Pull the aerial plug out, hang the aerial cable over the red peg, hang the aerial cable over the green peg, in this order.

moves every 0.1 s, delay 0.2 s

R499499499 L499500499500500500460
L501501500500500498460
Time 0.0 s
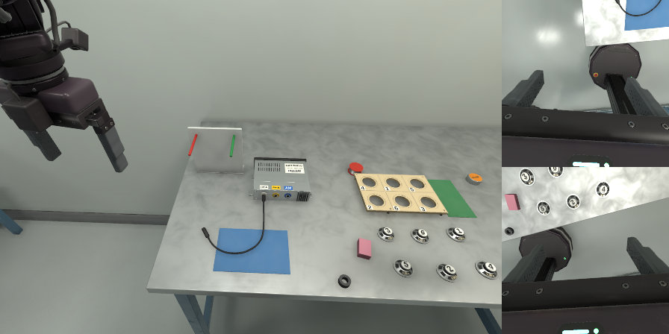C543 R637586316500600500598500479110e614508244 L439566323500600500598500479110e402496256

L504503502501499496460e496503501
L507506503502498493460e493506498
L510509505502498490460e487512499
L513511507503498486460e479521504
L515514509503497484460
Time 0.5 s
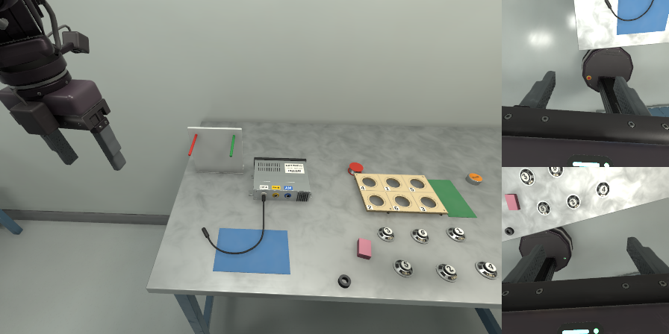C543 R637586316500600500598500479110e614508244 L442569325510599502598491481070e398499256

L517515510503496482465
L518516511503496482500
L519516512504496482500e475547510
L520516512504495482500e477552510
L520517512503495482500e482553509
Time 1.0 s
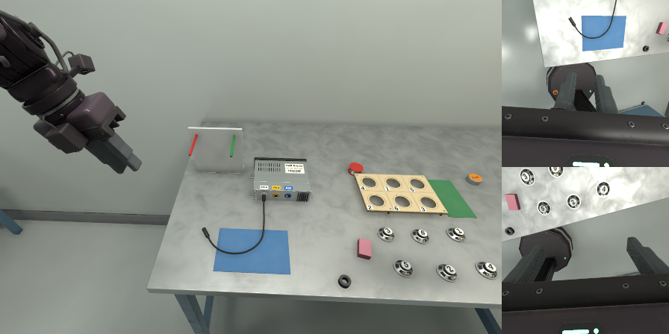C543 R637586316500600500598500479110e614508244 L452578331541591510591460486024e383521259

L520518513503495483500e487555510
L523520515503494483500e492564513
L525522516503494483500
L526527518503494484500
L528530521503493485500e508549506
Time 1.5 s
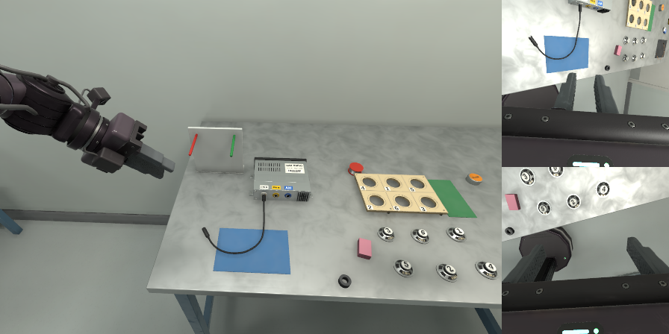C543 R637585316500600500598500479110e614508244 L465589340567571520574433491024e377556266

L529533522503492488500e512542509
L530534523503493492500
L529535524503494497500
L528536524504494501500
L527537525504494505500
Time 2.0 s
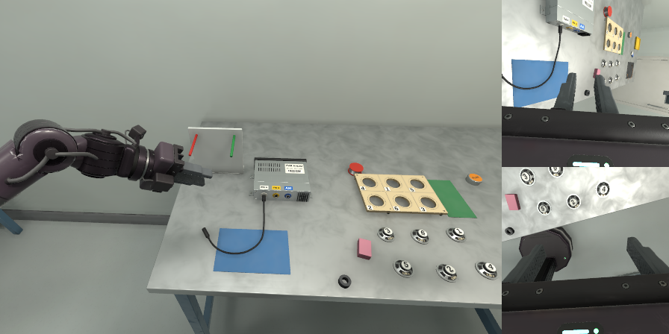C543 R637586316500600500598500479110e614508244 L481608354576556532561421496024e385581272

L526538524504495509500
L525538524504496512500
L524538524504496514500
L521535523503497515500
L518531520503498515500
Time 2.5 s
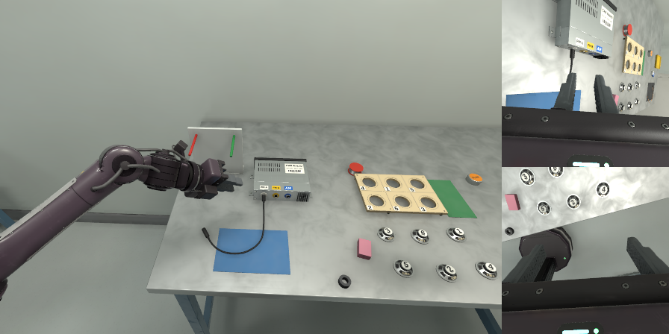C543 R637586316500600500598500479110e614508243 L496629368563566542573432497024e401596285

L513523515503499513500
R499499498 L507515509502499509500
L501507505501499504500
L499502501
hold
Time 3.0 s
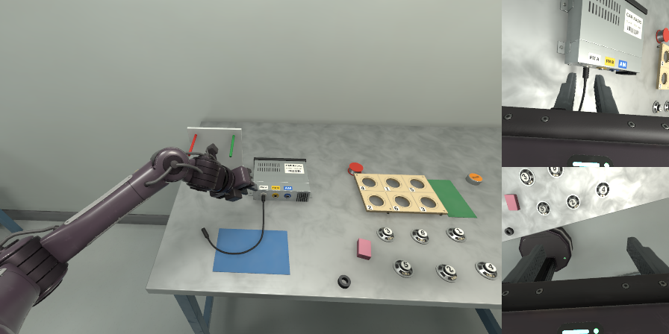C543 R637586315500600500598500479110e613508243 L503641375548575546585447496024e413598293

hold
hold
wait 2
L498498499
hold
L498499499
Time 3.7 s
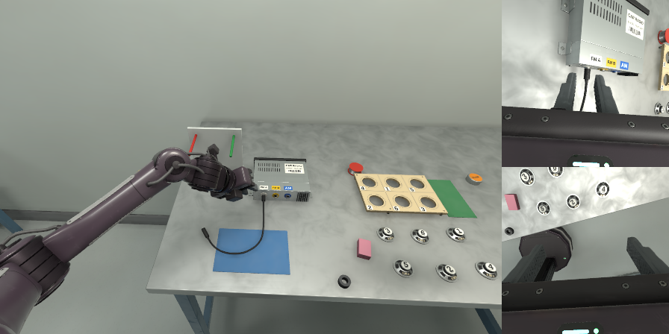C543 R637586315500600500598500479110e614508243 L503641375548575546585447497024e413598293

hold
hold
L501502500
L504505500
L507510501
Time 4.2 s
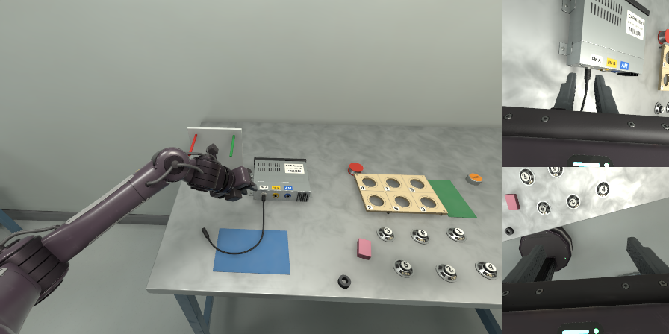C543 R637586315500600500598500479110e614508243 L503641376548575546585447497024e413599293

L510515502
L514519502
L514520503
L513519503
L512516502
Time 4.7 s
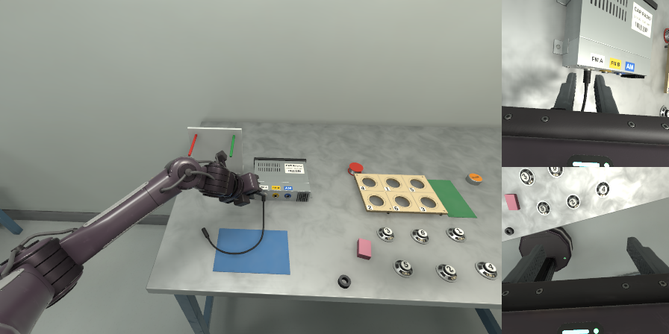C543 R637586315500600500598500479110e614508243 L509650377548575546585448497024e419602293

L508511501
L504506500
L501502500
hold
L499499499
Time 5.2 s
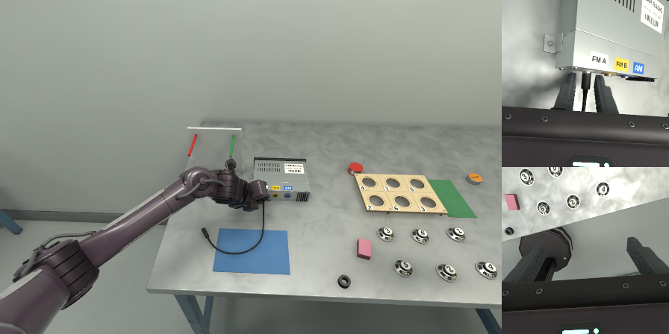C543 R637586315500600500598500479110e614508243 L513656378548575546585448497024e423604294

L499499499500500500476
hold
L499499499
hold
hold
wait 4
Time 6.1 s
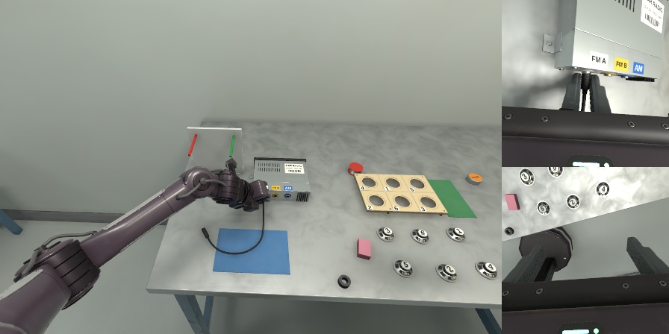C543 R637586315500600500598500479110e614508243 L513656378548575546585448497011e424604294

L499500497
L498499495
L498499491
L498499486e495499499
L498499481
L497499478
L497499476
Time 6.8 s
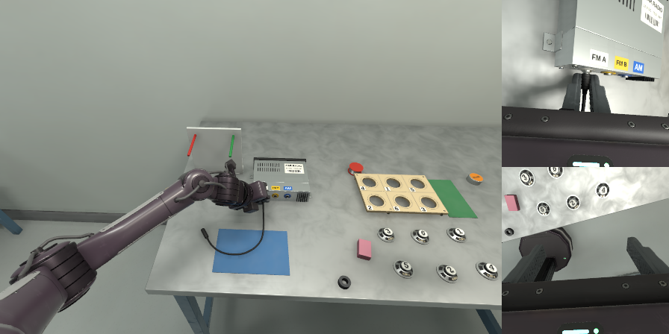C543 R637586315500600500598500479110e613508241 L513656375548575547585447497011e421603292

L497499480
L499500488500501500500
L500501493
L499500496
L499499498
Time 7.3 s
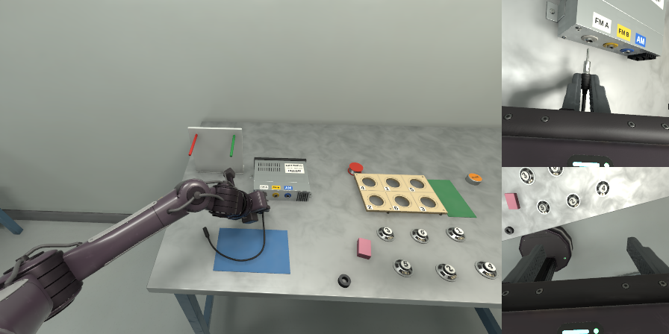C543 R637586315500600500598500479110e614508244 L513656368548575546585448496011e418605290

hold
hold
hold
hold
L498496500501501501500
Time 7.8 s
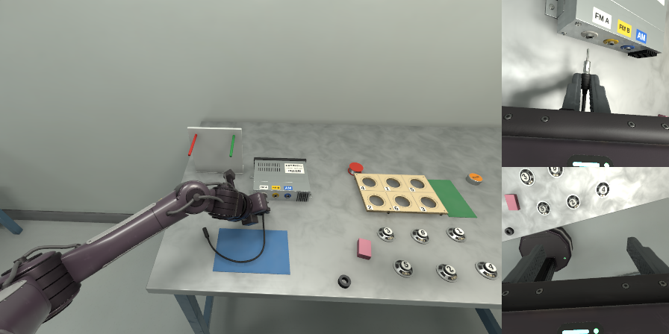C543 R637586315500600500598500479110e614508243 L513656367548575545585448496011e417605289

L496492499502502502500
L494487499503503503500
L493483499505504503500
L492478500506506504500
L490475500506507505500
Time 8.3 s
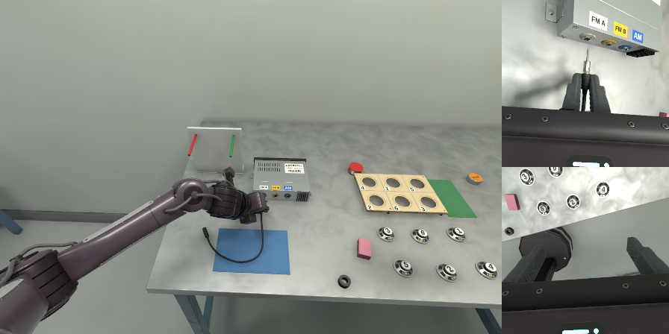C543 R637586315500600500598500479110e614508243 L511652367547575547587451491011e415603290

L488471500507508506500
L487467500509509507500
L486462500510510508500e488481507
L484458500511511509500e487479508
L483457500511511509500e488479507
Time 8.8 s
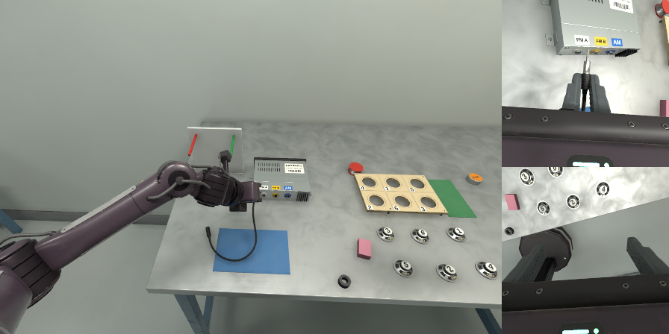C543 R637586315500600500598500479110e614508243 L506636367546573550589464471011e408595292

L484458500511511509500
L485457500511512509500
L484458500511512509500
L484458500511511509500
L484458500511511509500
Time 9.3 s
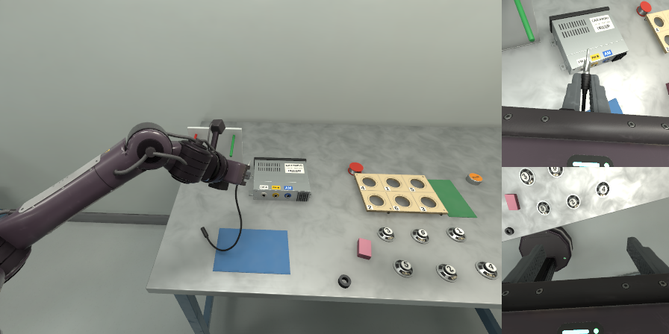C543 R637586315500600500598500479110e614508243 L497612368545569556584489447011e401583294

L483459500512511509500
L481461500512511509500
L478464501511511509500
L476467503511511509500
L474470503511512509500
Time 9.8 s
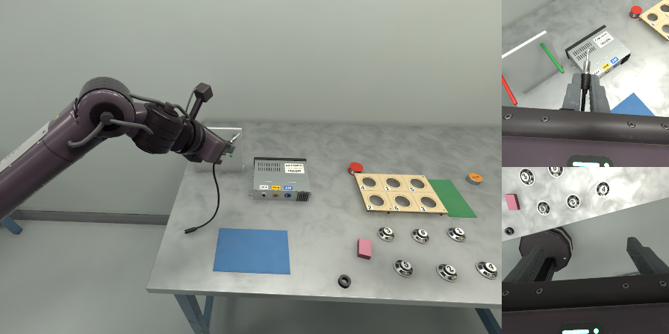C543 R637586315500600500598500479110e614508243 L487590368546564561570516431011e395573292

L471473504511512509500
L469477505511511509500
L469482507511510508500
L470486511511510508500
L472489514510510508500
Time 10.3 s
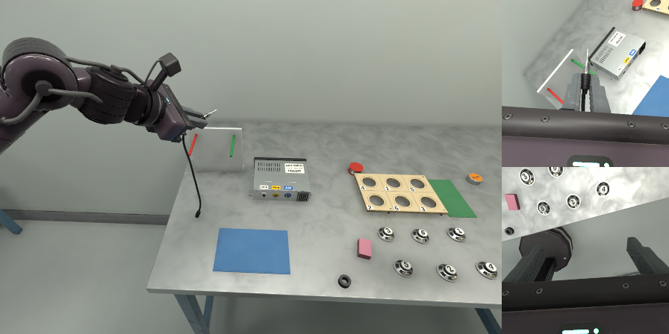C543 R637585315500600500598500479110e614508243 L472576371549559564549543424011e386565283

L475492517509509508500
L479495519509509508500
L483497522509508507500
L487498524508507507500
L494498526507507507500
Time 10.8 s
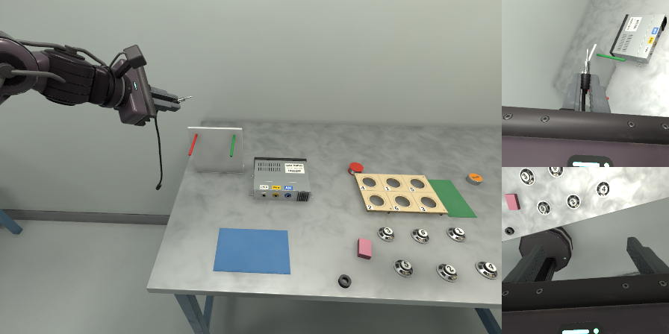C543 R637585316500600500598500479110e614508244 L459571381552556565526562426011e384563280

L500500526507506507500
L508503524507505507500
L515504521506504508500
L520505518505503508500
L523506514505502508500
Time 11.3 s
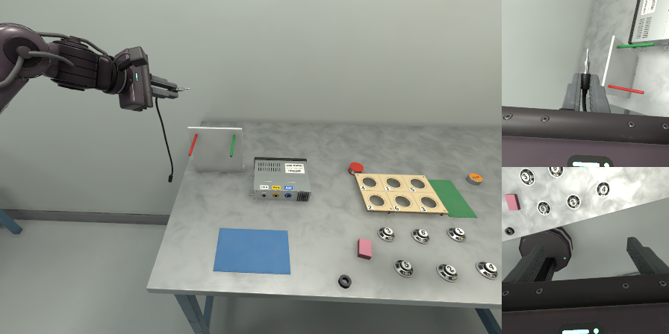C543 R637585315500600500598500479110e614508243 L458572395553554566508574433011e392566291

L526508510506501509500
L529511507506501510500e517500516
L533515503505501511500e518500516
L535518500505500513500e522504517
L536521498505500514500
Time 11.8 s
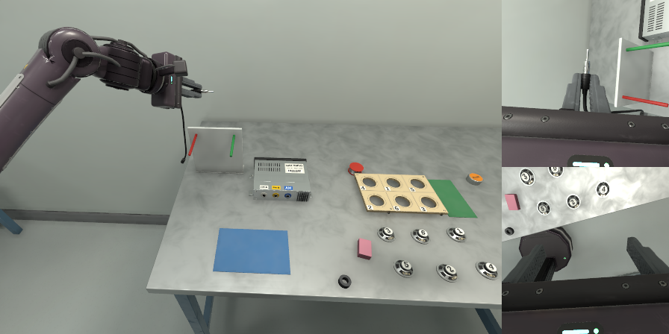C543 R637586315500600500598500479110e614508243 L473578402545556569492580440011e401567300

L534523497505500514500
L531525497506500514500
L529526496506500515500
L525528495506500516500
L522530496506501517500
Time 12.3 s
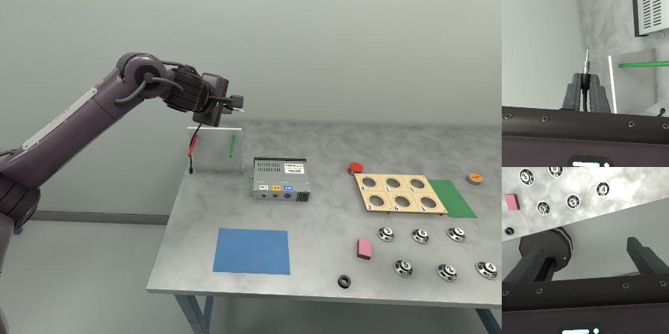C543 R637586315500600500598500479110e614508243 L491591402529560575470580448011e413571307

L518531497506501517500
L515530497506501517500
L512529496505502518500
L508527496505502518500
L504526497505502517500
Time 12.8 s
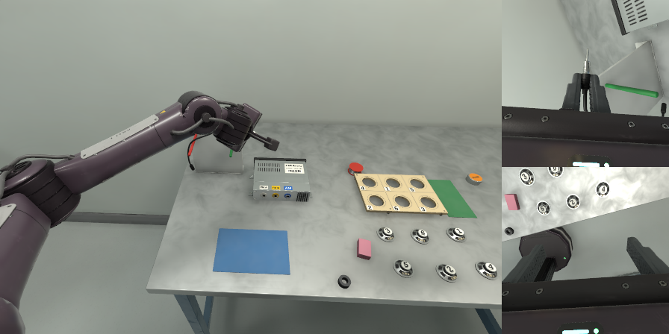C543 R637586315500600500598500479110e614508243 L503608401511558581444571457011e423574312

L501525497505501517500
L499524498505501518500
L497523498504502518500
L494523498503502518500
L492522498503501518500
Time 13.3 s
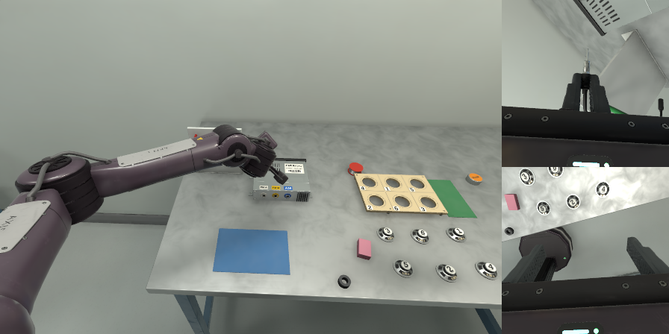C543 R637586315500600500598500479110e614508243 L505623400495551586421550465011e432573314

L490520499502501516500
L490518499502501514500
L490516499502501513500
L491514499501501511500
L492512499501501509500
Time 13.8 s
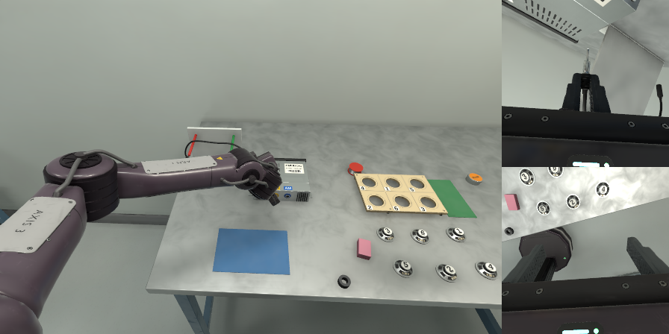C543 R637586315500600500598500479110e613508243 L500635400482543588408525469011e439573316

L492511499501500508500
L494508499500500506500
L495506499500500504500
hold
hold
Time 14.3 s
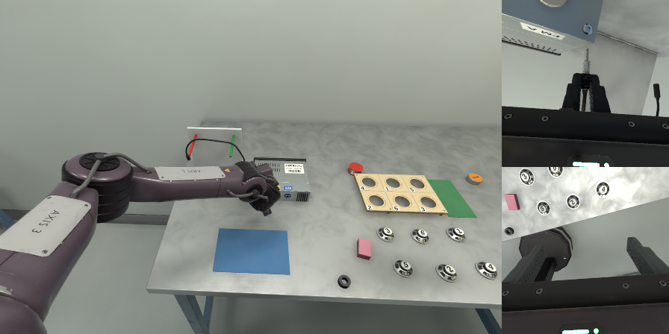C543 R637586315500600500598500479110e613508243 L497641400476539589405511470011e442574316

hold
hold
hold
hold
hold
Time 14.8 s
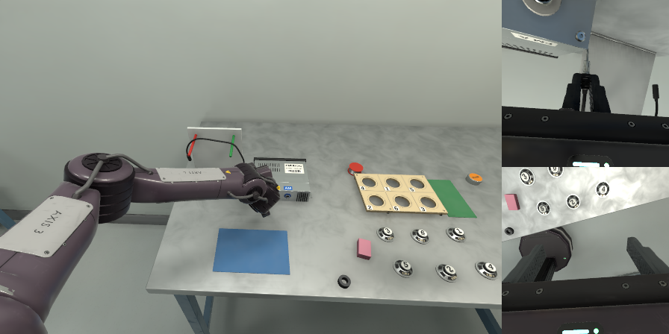C543 R637586315500600500598500479110e613508243 L497641400476539589405510470011e442574316

hold
hold
hold
hold
hold
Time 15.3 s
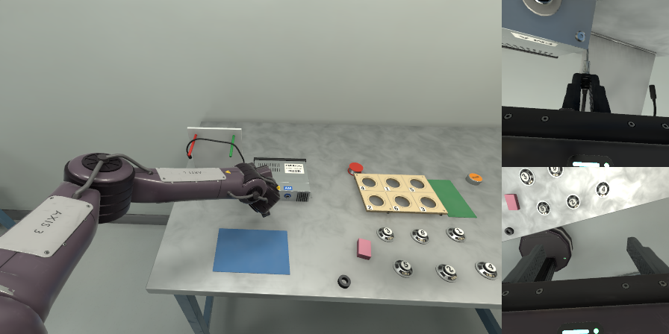C543 R637586315500600500598500479110e613508243 L497641400476539589405510470011e442574316

hold
hold
hold
hold
hold
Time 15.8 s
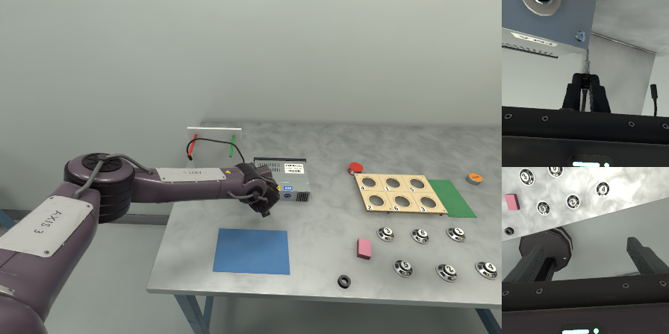C543 R637586315500600500598500479110e613508243 L497641400476539589405510470011e442574316

L499499499500500500525
hold
hold
hold
hold
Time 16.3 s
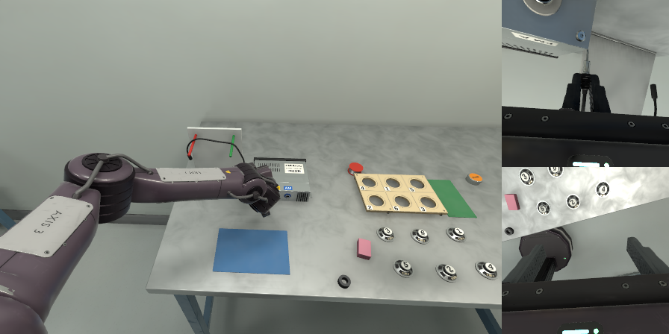C543 R637586315500600500598500479110e613508243 L497641400476539589405510470014e442574316

hold
hold
L499498496
L500496491
L503492483
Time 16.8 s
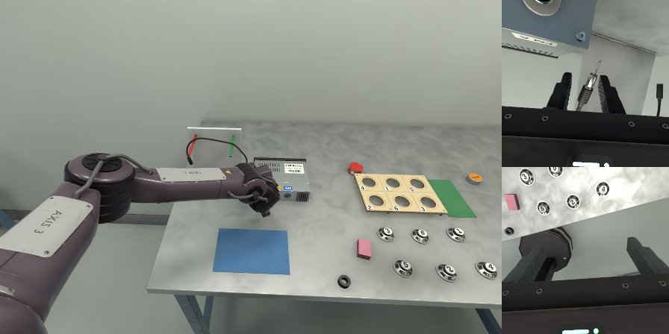C543 R637586315500600500598500479110e613508243 L497641399476539589405510470036e442574316

L505489475
L506485467
L506480461
L503480464
L501482470
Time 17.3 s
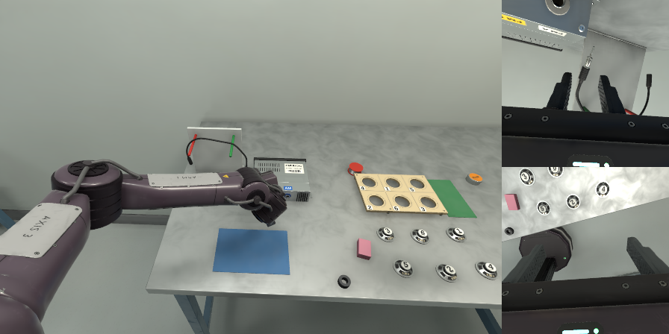C543 R637586315500600500598500479110e613508243 L500634384476539589405510470036e436579313

L500486479
L499491487
L499495493
hold
hold
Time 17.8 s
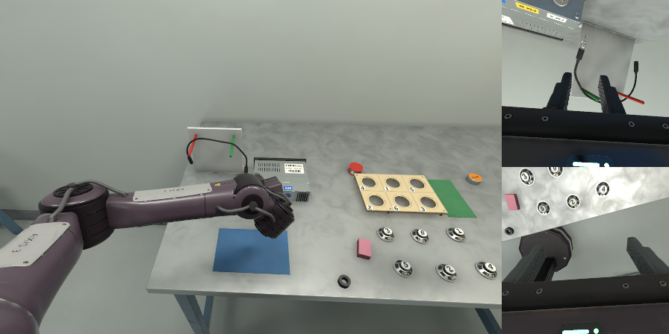C543 R637586315500600500598500479110e613508243 L501628375476539589405510470036e432585310

hold
hold
hold
hold
hold
